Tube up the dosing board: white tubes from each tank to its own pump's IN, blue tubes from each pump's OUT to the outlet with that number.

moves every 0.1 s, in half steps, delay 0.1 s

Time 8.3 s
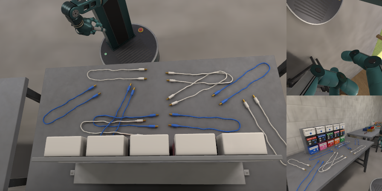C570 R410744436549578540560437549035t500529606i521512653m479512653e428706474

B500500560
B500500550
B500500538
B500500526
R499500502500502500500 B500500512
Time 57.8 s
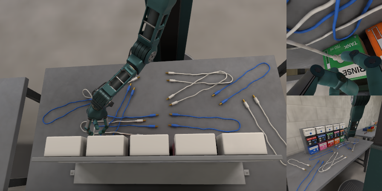C570 R413741291479573435544448427034t500529606i520512652m480512652e477694366

R599458518518462466500
R607468508518452464500
R608478498518446464500
R604492489516444464500
R600504479512444467500
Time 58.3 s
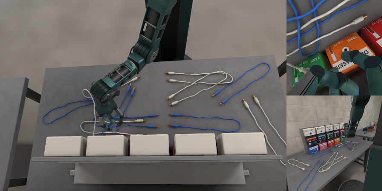C570 R437734295518582445553445436034t500529606i520512652m480512652e477693364

R587516467507450474500
R568526459503462483500
R544534465499474492500
R526540477497486496500
R510542490
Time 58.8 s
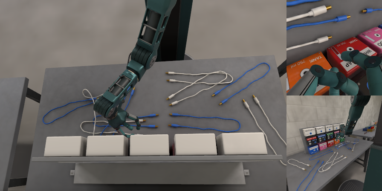C570 R459740287552578465564437456034t500529607i520512652m480512652e476687354

R502538498
R498524502
hold
R498500500
hold
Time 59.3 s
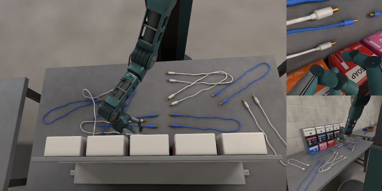C570 R459746286553577465564436457034t500529607i520512652m480512652e476687354

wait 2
R499514504502496500500
R500530508504492499500
R498542502502492502500
R499544492498496502500
R500540490496498503500
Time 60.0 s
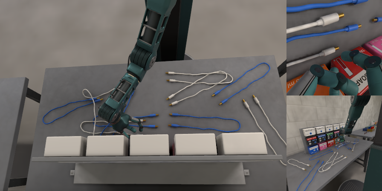C570 R459752287554578468566437459034t500529606i520512652m480512652e475685352

R501532496
R500524500
R498518502
hold
R500504502
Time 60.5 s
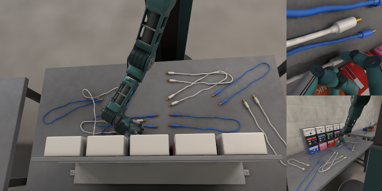C570 R459759286554578467567437460034t500529606i520512652m480512652e474684351

hold
R502500500502500500500
hold
hold
Ri491495500m509495500
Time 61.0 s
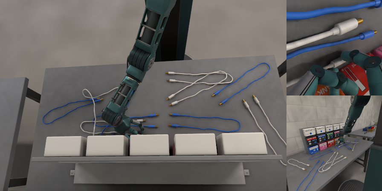C570 R459759286554578468567437460034t500529607i520512652m480512652e474683351

Ri482490495m518490495
Ri481489493m518489494
Ri480488489m520489490
Ri478487486m521488487
hold
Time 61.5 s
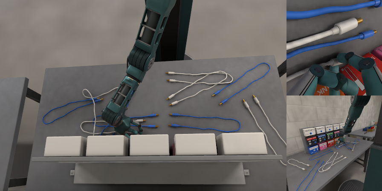C570 R459759286554578468567437460021t500529607i513507653m489506652e474683351

hold
hold
hold
R500486500
R500468500
R498444500
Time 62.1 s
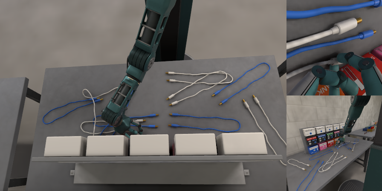C570 R459758286554578468567437460021t500529607i513507653m490506651e474684351

R500428500
R500430500
R500446500
R500472500
R500490500
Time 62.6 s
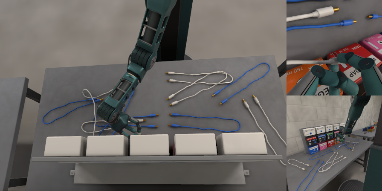C570 R459742286553578468567438460021t500529606i513507653m490506651e476686353

hold
hold
R482488512501506504500
R462474523501512508500
R444462535500520512500
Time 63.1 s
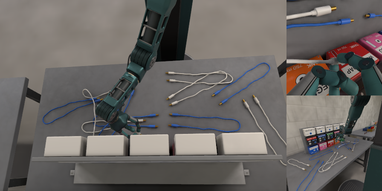C570 R458741287553579467567438459020t500529607i513507653m490506651e475687354

R432454541499528514500
R421444543497538519500
R414440543494546522500
R415438534490552524500
R417440526486556525500
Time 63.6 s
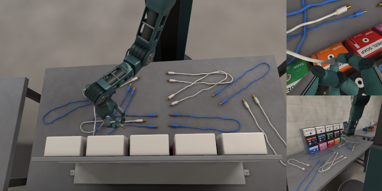C570 R437727298525584452559447439021t500529606i513507653m490506651e473691363

R423442514482556524500
R430448507482556522500
R440458493483552519500
R449468479483546517500
R465482466486536513500
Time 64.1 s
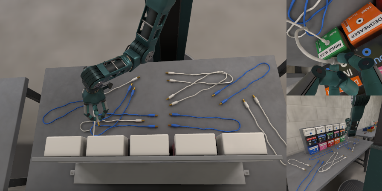C570 R418714300485577438538447424020t500529607i513507653m490506651e473692364

R478494459490526510500
R491506461495514505500
R502512465
R505510481
R503504493
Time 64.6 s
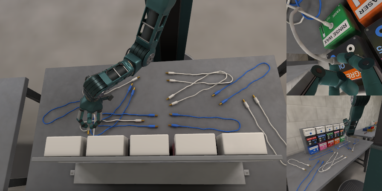C570 R413713290467571437526443422020t500529606i513507653m491505651e474690360

hold
hold
R503512493500496500500
R506524487500494500500
R509530484500492500500
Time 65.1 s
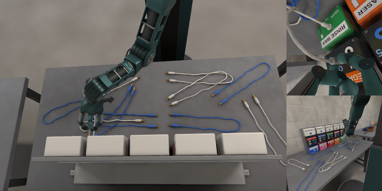C570 R414716288469571436528443423020t500529606i513507653m491505651e474690360

R509528484500492500500
R506518491
hold
R500502500
hold
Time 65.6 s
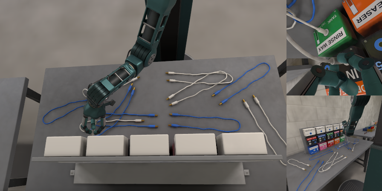C570 R415720286471571435531443424020t500529606i513507653m491505651e475690360

R500500500
hold
hold
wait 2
R499500496502498502500
R499498492504496501500
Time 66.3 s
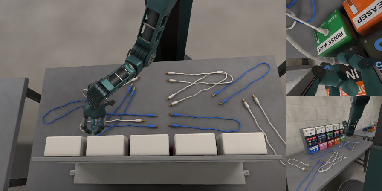C570 R415720286471571436531443424020t500529606i513507653m491505651e475690359

R500498490504498501500
R500498490
R500500492
R500500492
R500500492
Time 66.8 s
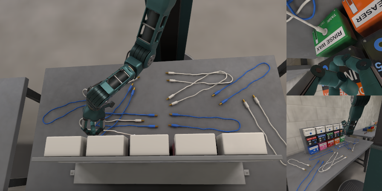C570 R415720283471572437532445423011t500529607i506504650m496502648e474688357

R500500490
R499500494
hold
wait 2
Ri514508503m484509504
hold
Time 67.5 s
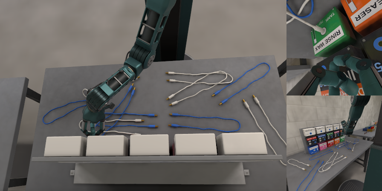C570 R415720282471572437532445423012t500529606i507504650m495503648e474688356

hold
hold
hold
hold
hold
hold
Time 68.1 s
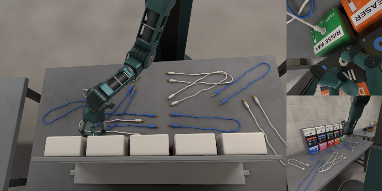C570 R415720282471572437532445423034t500529606i520512653m480512652e474688356

hold
hold
R501500524
R505500548502496498500
R533510559510480488500
R565518551518462476500
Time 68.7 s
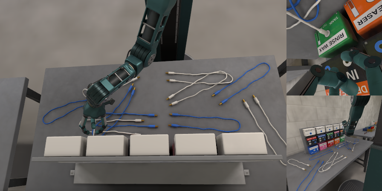C570 R417720290477574437534446423034t500529606i520512653m480512652e475691361

R586526535525450469500
R594532513524442467500
R599538494522436467500
R597544484519436470500
R590546471512440475500
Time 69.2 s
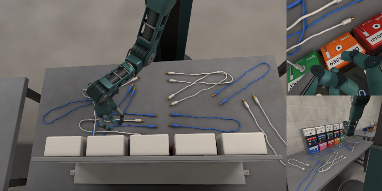C570 R440728294523585452554448434034t500529607i520512653m480512652e475690360

R578546461505448483500
R558548463500462490500
R536550475499476494500
R514550489
R502542498
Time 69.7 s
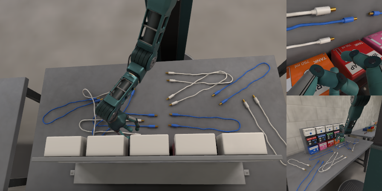C570 R456741287548582468568443454034t500529606i520512653m480512652e476686353

R498526502
hold
hold
hold
R499518506502502500500
R500536510
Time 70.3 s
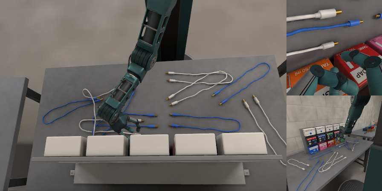C570 R456746287547582468568443454034t500529606i520512653m480512652e476686353

R501544504502500502500
R501542494501498504500
R502536491
R502530498
R500524500
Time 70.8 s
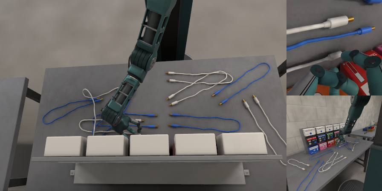C570 R456755287547583469569444454034t500529606i520512653m480512652e476685352

R498518502
hold
hold
R500500500
hold
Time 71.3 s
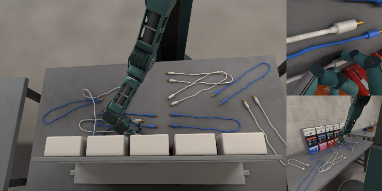C570 R456759287546583469569444454034t500529607i520512653m480512652e475684351

Ri492495500m509495500
Ri482489494m518490494
Ri481489493m519489493
Ri480488490m520489490
Ri478488487m521488488
Rm521488486
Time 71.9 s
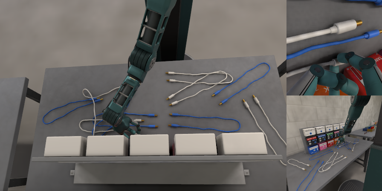C570 R456759287546583469569444454022t500529607i513508653m489506652e475684351

R502502500
hold
Rm520489487
hold
hold
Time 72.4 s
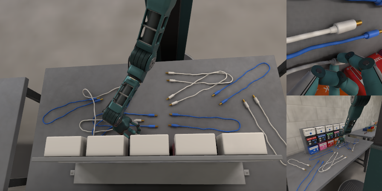C570 R456759287546583469569444454021t500529607i513508653m490506651e475684351

hold
hold
R500486500
R500468500
R500444498
R502430500
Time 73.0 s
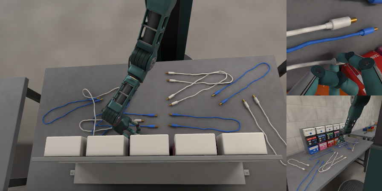C570 R456753287546583469569444454021t500529606i514508653m490506651e476686352

R500430500
R500446502
R500470500
hold
hold
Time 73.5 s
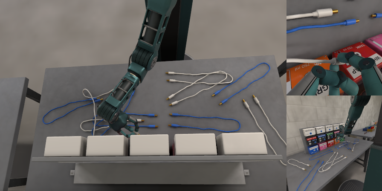C570 R456742287546583469569444454021t500529606i514508653m490506651e477686353

hold
R486488511501506504500
R467476520500512510500
R451464532501520516500
R440454540500526522500
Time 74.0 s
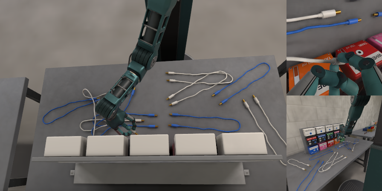C570 R450738291538586466569449448021t500529606i514508653m490506651e476688356

R432444541497536527500
R426438540491546530500
R425436532488552533500
R425438524484554534500
R432442515480552532500
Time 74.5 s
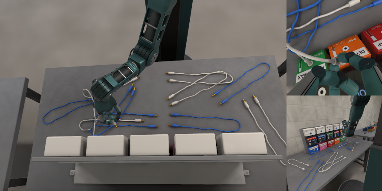C570 R430722299497587451555460426021t500529607i514508653m491505651e477693362

R436446508475550531500
R446456494475546529500
R454468480477540527500
R465484468482530522500
R476496460486520515500
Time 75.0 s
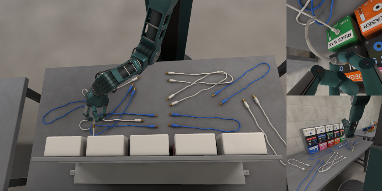C570 R416712297457571443535455418021t500529606i515508654m491505651e480694363

R489506461493510507500
R498512470
R503510483
hold
hold
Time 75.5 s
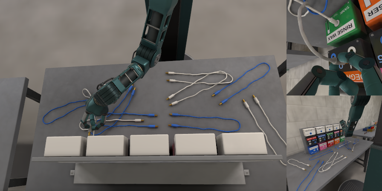C570 R414713290453567443533454418021t500529607i515508654m492505651e480692360

hold
R501514494502498500500
R500526488504496499500
R501532484506494501500
R501528486506494501500
R502518491
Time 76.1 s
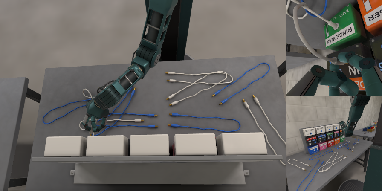C570 R414718288454569444535456417021t500529606i515508654m492505651e480691358

R502506498
hold
hold
hold
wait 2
R499502496502496500500
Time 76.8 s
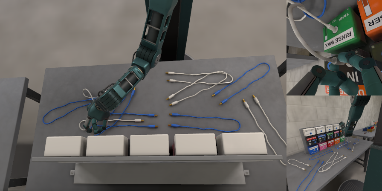C570 R415720287455570444536457417021t500529606i515508654m492505651e480691358

R498502490502492498500
R496500489500492498500
R498498490500496500500
R500498492
R500500492
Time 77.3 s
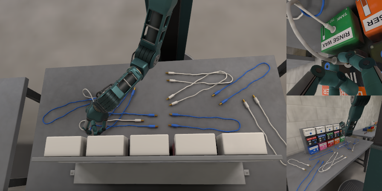C570 R414720285458570443539457418021t500529607i515509654m492505651e479690357

R500500490
R500500490
hold
hold
R500500500
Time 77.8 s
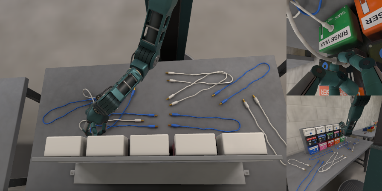C570 R414720283458570443539457418021t500529606i515509654m492505651e479689356

hold
hold
hold
R499500494
R500500488
R501500484
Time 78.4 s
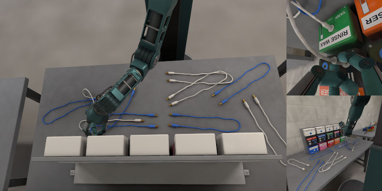C570 R414720283458570443539457418021t500529607i515509654m492505651e479689356

R499500484
hold
R500500492
hold
hold
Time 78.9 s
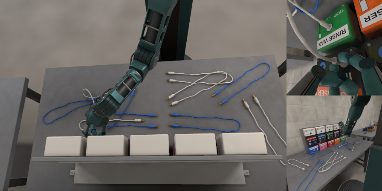C570 R414720281458571443539458418021t500529606i515509654m492505650e478688354

R500500492i506503500m488507498
Ri509505500
R500500492i511506500m488507498
Ri507504501m488507501
R498500502i499500500m496503503
Rm499501505
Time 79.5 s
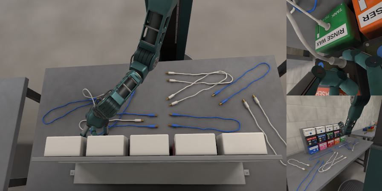C570 R415720279458571443539458418037t500529607i524514654m479512648e478688353

Ri496498499m505497504
Rm503498502
hold
Rm500500499
hold
